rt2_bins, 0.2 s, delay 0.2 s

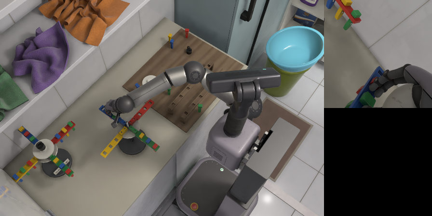R 531 187 975, -3 0 -100, 100 2 -3, 23, tips 12 21 104, 20 57 105, 6 56 105, -8 35 48. Base. Camera -99 539 2282, 32 -35 -88, -78 -63 -4

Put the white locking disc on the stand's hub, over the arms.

0 128 128 129 128 128 128 174 128 128 128 128 128 128 128 128 128 128 127 129 128 128 128
